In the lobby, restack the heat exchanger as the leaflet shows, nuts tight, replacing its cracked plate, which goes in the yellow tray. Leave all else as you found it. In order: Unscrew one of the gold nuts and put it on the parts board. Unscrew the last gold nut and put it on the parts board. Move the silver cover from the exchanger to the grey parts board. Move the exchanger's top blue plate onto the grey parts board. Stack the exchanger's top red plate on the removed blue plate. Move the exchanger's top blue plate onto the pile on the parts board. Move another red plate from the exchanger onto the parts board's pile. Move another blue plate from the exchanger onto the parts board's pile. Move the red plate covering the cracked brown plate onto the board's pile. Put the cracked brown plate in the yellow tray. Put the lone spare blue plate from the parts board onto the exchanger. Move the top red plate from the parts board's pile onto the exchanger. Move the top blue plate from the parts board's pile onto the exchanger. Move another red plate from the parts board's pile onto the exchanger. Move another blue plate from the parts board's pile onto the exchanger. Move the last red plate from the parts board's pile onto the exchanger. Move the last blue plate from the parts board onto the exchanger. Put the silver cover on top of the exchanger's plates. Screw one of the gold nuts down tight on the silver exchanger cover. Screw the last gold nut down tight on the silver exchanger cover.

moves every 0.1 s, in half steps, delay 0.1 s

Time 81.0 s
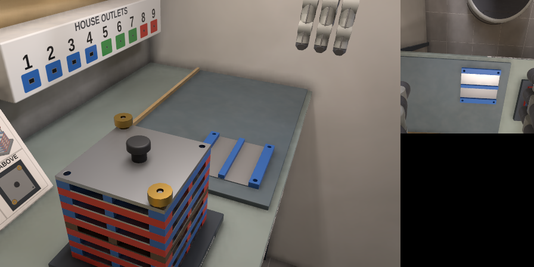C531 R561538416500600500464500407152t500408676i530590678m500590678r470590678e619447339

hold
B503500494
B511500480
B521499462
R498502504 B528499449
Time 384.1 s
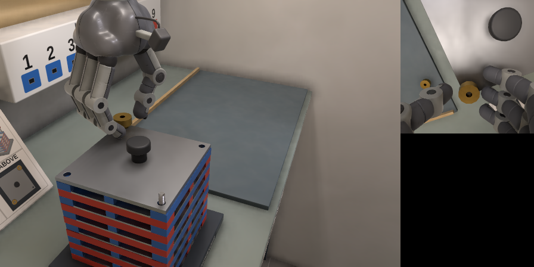C531 R474565376500600500443500418039t500468675i530530678m500530678r470530678e570473380

R498500502500404500500
R498500500500402500500
R498500498500402500500e499514516
R498502500500408500500t500504500i500496500m500495500r500495500
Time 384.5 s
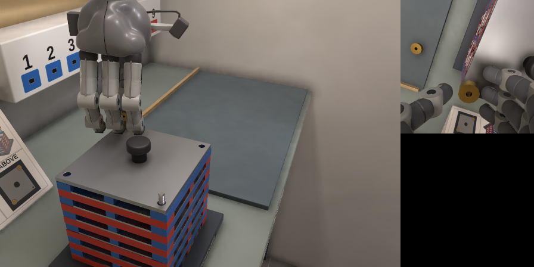C531 R473565376500600500516500401039t500468675i530530678m500530678r470530678e570476384

R500500500500424500500t500511500i500489500m500489500r500489500
R500500498500444500500t500503500i500499500m500498500r500498500
R500500500502470500500t500502500i500498500m500497500r500497500
Rt500504500i500496500m500501500r500496500
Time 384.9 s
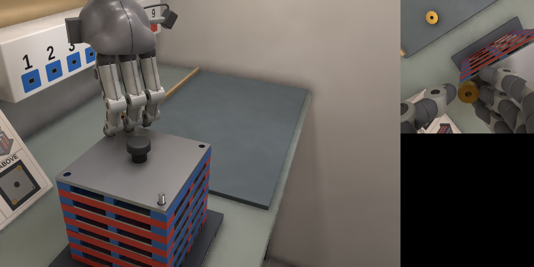C531 R473565376500600500563500422028t500474676i530524678m500525678r470524678e570477385

Rt500504500i500495500
Rt500504500i500495500
Rt500501499i500500499m500497499r500499499
R500500500500506500500t500506498i500498499m500494499r500497499
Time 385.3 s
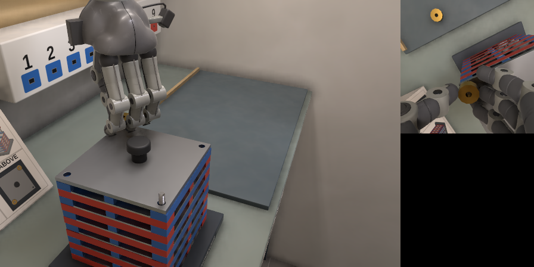C531 R473565376500600500564501423026t500476676i530520678m500526679r470519678e570477385

R500500500500526500500t500511496i500496498m500491497r500495498
R502500500500550500500t500512495i500495498r500495498e500500500
R502500500500574500500t500512496i500495499m500490497r500495498
R502500500500590500500
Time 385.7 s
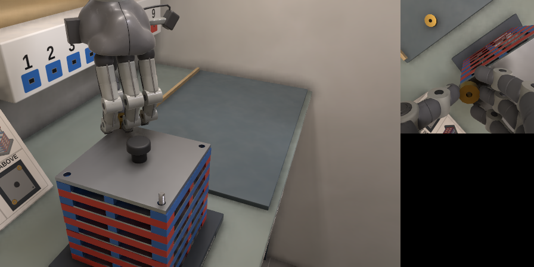C531 R473565377500600500540500408023t500479674i530516676m500525678r470515676e570477384

R502498498500596500500m500489497
R502498498500598500500i500498500
R502500498500598500500m500488497r500499500e501490488
R502498496500598500500
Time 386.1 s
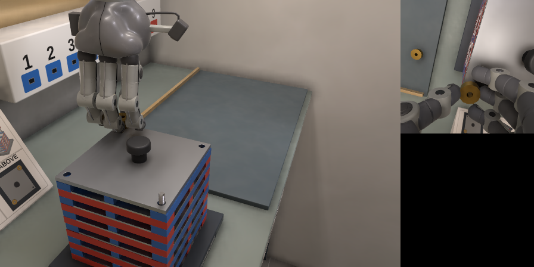C531 R473565377500600500477500403023t500480675i530514676m500525678r470513675e569475381

R502498498500598500500
R500500496500598500500
R500500496502598500500
R500498498502598500500e499490484
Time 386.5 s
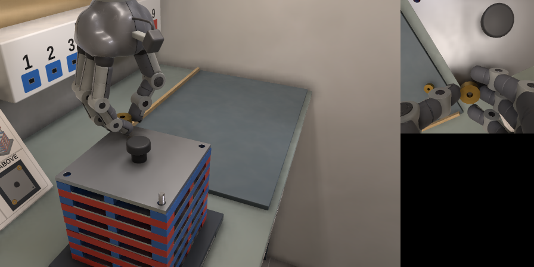C531 R474565376500600500411500454023t500480675i530513676m500525678r470512675e569471376

R500498498500598500500
R500500498500598500500
R498500498500598500500
R498498500500598500500
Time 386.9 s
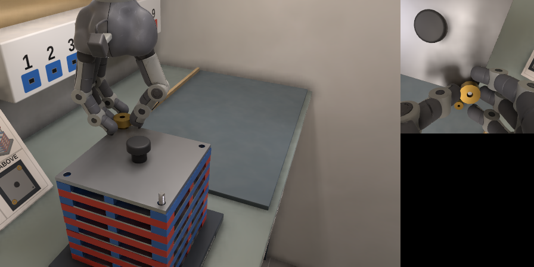C531 R474565375500600500404500527023t500480675i530513676m500526679r470512675e569469372

R498498500500598500500e497492484
R498500500502600500500
R498500500502602500500
R498500500500602500500
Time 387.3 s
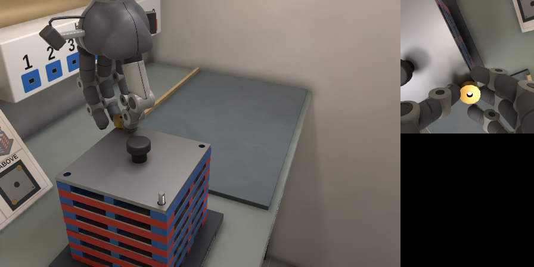C531 R474565375500600500450500587023t500480675i530513676m500525679r470512675e568467367

R500500502500602500500e497496484
R500498502500602500500t500511496i500499500m500486496r500499500
R500498502500604500500
R500500502500604500500
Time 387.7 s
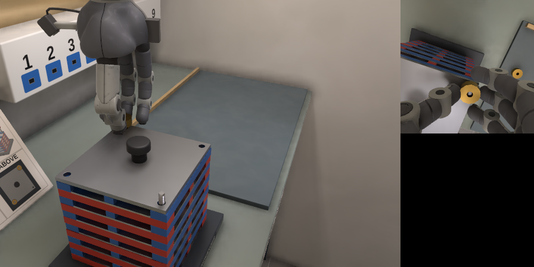C531 R473565375500600500527500596023t500480675i530513676m500525679r470512675e566466363

R500500502500602500500
R502498502500602500500e497496484
R502498502500602500500t500510497i500501500m500487497
R502500502500602500500t500509497
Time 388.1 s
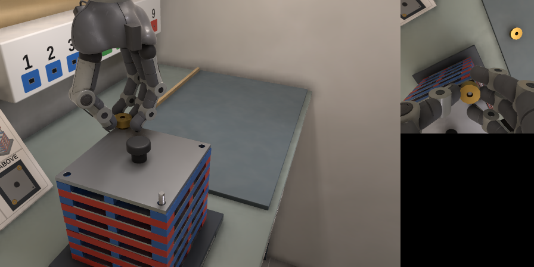C531 R472565376500600500588500548023t500479675i530512676m500525679r470511675e565466359

R502500502502594500500t500505498m500493498
R502500502500574500500t500501500i500499500m500499500
R502500500500538500500t500499500i500501500m500502500r500502500
R502500500500488500500t500498500i500502500m500503500r500503500
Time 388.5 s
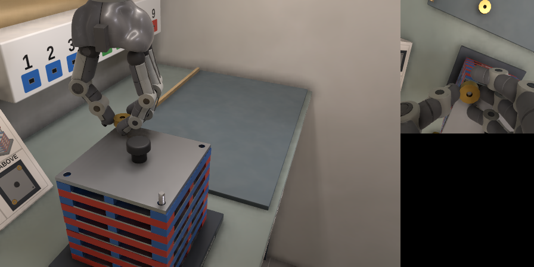C531 R472565376500600500599500488024t500478676i530513676m500526679r470511675e564465355

R502500498500446500500t500497499i500504500m500504499r500505500
R502500498500418500500t500493499i500511501m500507499r500511501e506502523
R502500498500402500500t500490500i500513502m500505500r500514502
R500500498500398500500t500490500i500512502m500501500r500512502
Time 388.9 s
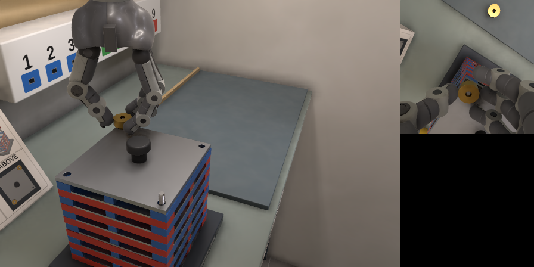C531 R473565376500600500594500533034t500473675i530519676m500531678r470519676e565465359

R500500498500398500500t500495501m500498500r500508502
R502500498500396500500t500499501i500504501
R504500500500398500500e508506525
R502498500500398500500t500501500r500502500
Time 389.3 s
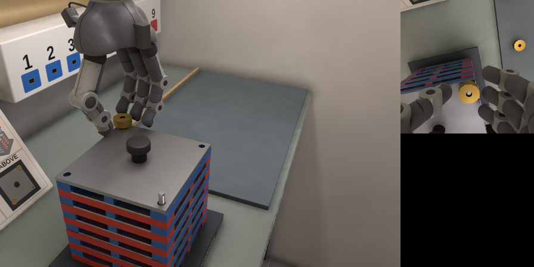C531 R473565375500600500551500586041t500467676i530528678m500531678r470528678e566466362

R502500500500398500500i500501500r500501500
R502500498498398500500
R502500500498398500500
R502500502500398500500e504508526
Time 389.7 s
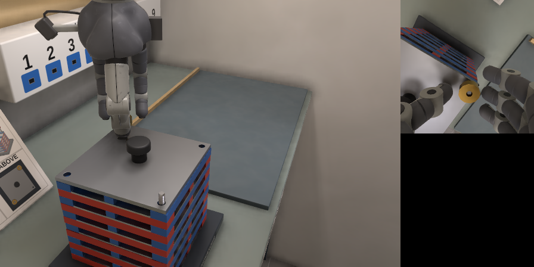C531 R474565375500600500465500594039t500468676i530530678m500530678r470530678e568467368

R502500500500398500500
R502500502500400500500
R502500502500402500500
R502500502500404498500
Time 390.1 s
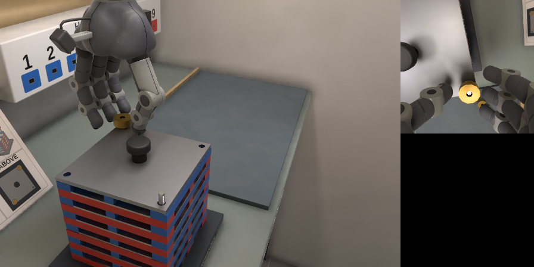C531 R474565376500600500409500542039t500468676i530530678m500530678r470530678e569469373

R500500502500402498500e502514524
R500500502500402500500
R500500504500404500500
R500500502500402500500
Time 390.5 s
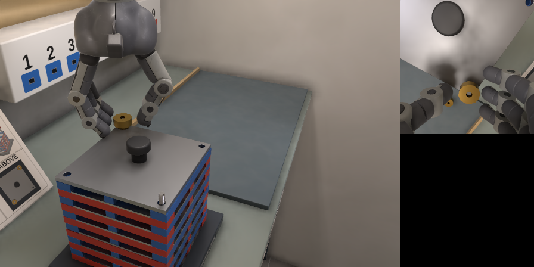C531 R474565376500600500405500468039t500468676i530530678m500530678r470530678e570471377

R498500500500402500500
R498500502500402500500e500516520
R498500502500404500500
R498500502500404500500
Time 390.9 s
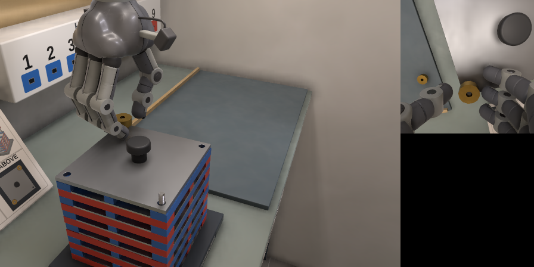C531 R474565376500600500445500416039t500468676i530530678m500530678r470530678e570473380

R498500500500402498500
R498500498500402498500e498514518
R498502500500404500500t500502500i500498500m500498500r500498500
R500500500500416500500t500510500i500489500m500489500r500490500
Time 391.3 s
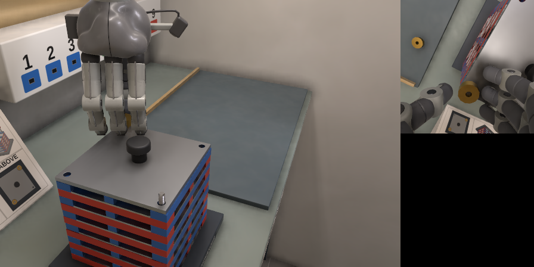C531 R473565376500600500526500404039t500468676i530530678m500530678r470530678e570477385

R500500498500434500500t500502500i500498500m500498500r500499500
R498500498500460500500t500501500i500499500m500498500r500499500
Rt500505500i500495500m500499500r500495500
Rt500505500i500494500m500499500r500495500
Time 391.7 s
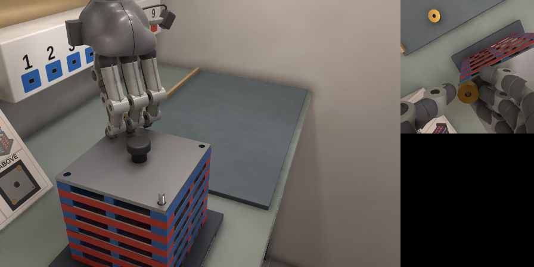C531 R473565376500600500564500423031t500472676i530526678m500526679r470526678e569478385

Rt500505500r500495500
Rt500502499i500499499m500497499r500499499
Rt500506498i500498499m500494499r500497499
R502500500500516500500t500511496i500495498m500492498r500495498
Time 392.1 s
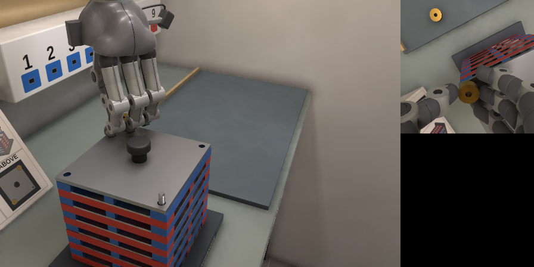C531 R473565376500600500563500423025t500476676i530520678m500525678r470520678e569478385

R502498502500540500500t500513495i500494498m500491497r500494498
R502498500500566500500t500513495i500494498m500490497r500494498e503496494
R502498500500586500500m500489497r500496499
R504498500500594500500
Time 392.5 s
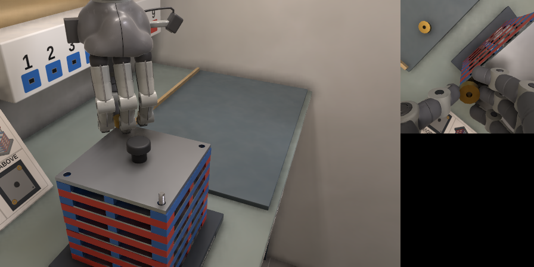C531 R473565377500600500522500402023t500479675i530513676m500525679r470514676e569477384

R504498498500598500500i500498500m500488497
R504498498502598500500t500511496e501488486
R502498498502598500500
R502498498500598500500m500487496r500499500
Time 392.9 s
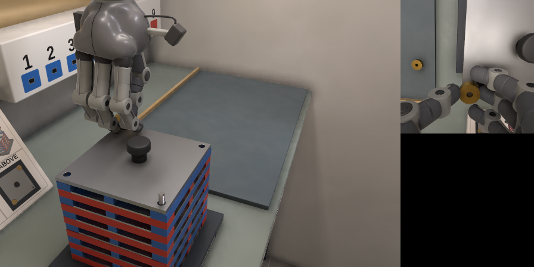C531 R474565377500600500457500410023t500479675i530512676m500525679r470513675e570475381

R502498498500598500500
R502498496500598500500
R500498498502598500500e499490486
R500498498502598500500
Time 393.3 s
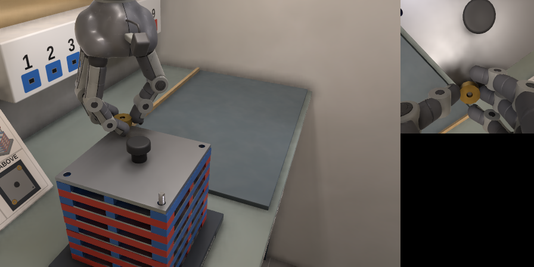C531 R474565376500600500407500464023t500479675i530512676m500525679r470512675e570472377

R500498498500598500500
R500498498500598500500
R500498498500598500500
R500498498500598500500
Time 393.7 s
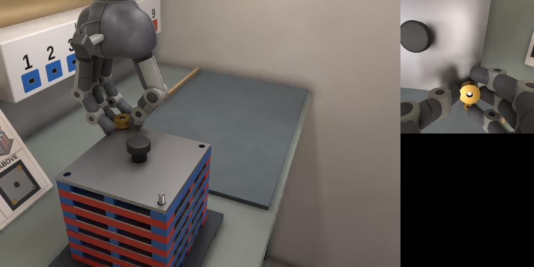C531 R474566375500600500412500547023t500479675i530512676m500525679r470512675e569469372

R498498498500600500500e495494484
R498498500500602500500
R498498500500602500500t500510497r500501501
R498498500500602500500
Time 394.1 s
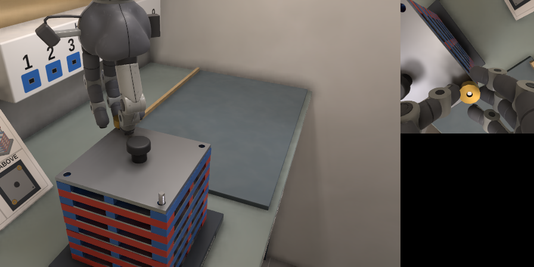C531 R473566375500600500470500595023t500479675i530512676m500525679r470512676e568467367

R498498502500602500500
R500498502500604500500t500509497e495496484
R500498502500604500500t500508497i500501501m500489497
R500498502500602500500t500507498i500502501m500490497r500501500
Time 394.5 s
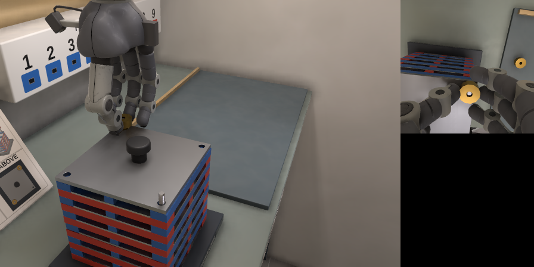C531 R473566375500600500538500592023t500479675i530512676m500525679r470513676e567466364

R500498502502602500500t500506498i500502501
R500498502502602500500t500505499i500502501m500491498r500502501
R500498502500602500500e495498484
R502498502500600500500t500503498i500501500m500494498
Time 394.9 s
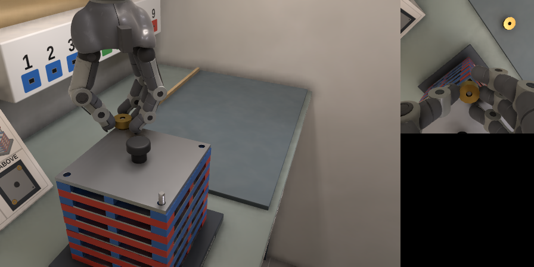C531 R473565376500600500596500528024t500478676i530514677m500525679r470515677e565465358

R502500502500582500500t500502499i500500499m500498499r500500499
R500500502500556500500t500500499m500501500
R500500500500510500500t500499500i500502500m500502500r500502500
R502500502500464500500t500498500i500504501m500503500r500504501
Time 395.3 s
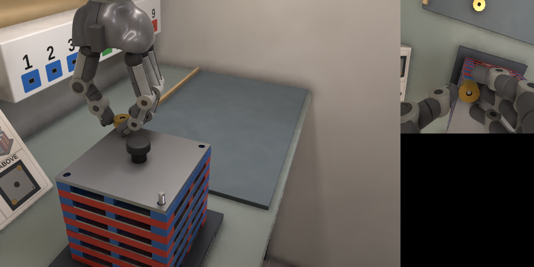C531 R472565376500600500599500489028t500476676i530514676m500527679r470515676e564465356

R502500500500428500500t500496500i500505501m500504500r500505501
R502500498500406500500t500491500i500513501m500507499r500512501e506504525
R500500496500398500500i500512501m500503499r500511501
R500500498500398500500t500495500i500510501m500500499r500509501
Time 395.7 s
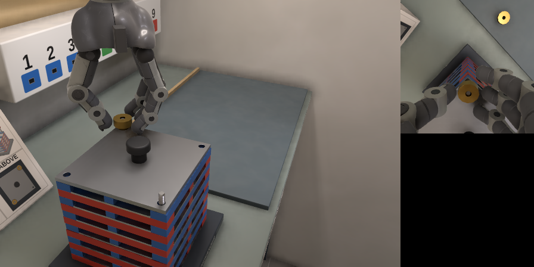C531 R473565376500600500585500552040t500470676i530525678m500532678r470525678e566466360

R502500496500398500500m500498500
R502500498500398500500
R502500500500398500500r500501500e506506527
R502500500498398500500i500501500r500501500
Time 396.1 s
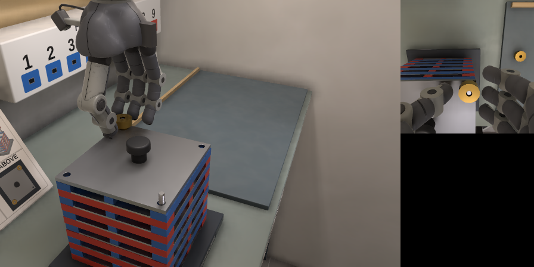C531 R473565375500600500522500597039t500468676i530529678m500531678r470529678e567466364

R504500500498398500500
R502498500500398500500
R502498500500398500500
R502500500500398500500
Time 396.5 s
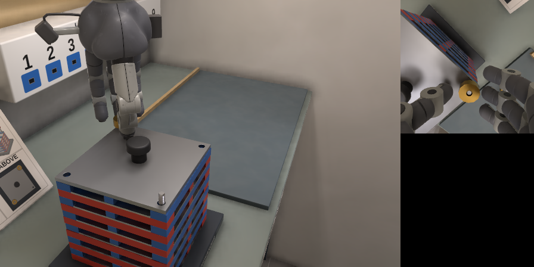C531 R474565375500600500446500584039t500468676i530530678m500530678r470530678e568468369

R502502502500398500500e506510527
R502500502500398498500
R502500504500400498500
R500500502500402500500
